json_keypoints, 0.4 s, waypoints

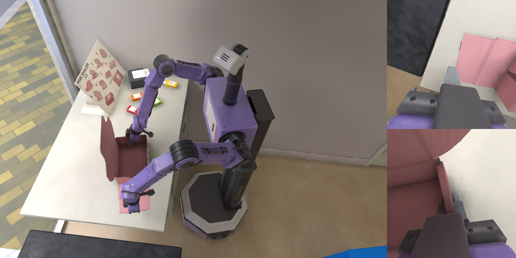R 556 -130 21, 39 -7 -92, -4 -100 6, 17. L 534 302 59, 0 0 -100, 1 -100 0, 0. Base. Camera 409 857 1394, -14 -60 -79, -98 17 5
{"right": {"points": [510.0, -122.0, 130.8, 557.1, -112.2, 19.4, 555.8, -148.7, 21.7]}, "left": {"points": [534.6, 302.1, 179.1, 534.4, 291.9, 59.1, 534.2, 311.9, 59.1]}, "base": [0.0, 0.0, 0.000]}

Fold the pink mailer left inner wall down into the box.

{"right": {"points": [509.8, -119.7, 115.6, 560.5, -112.9, 5.6, 560.2, -147.9, 8.9]}, "left": {"points": [547.2, 304.6, 164.8, 546.4, 294.8, 44.8, 546.8, 314.9, 44.9]}}
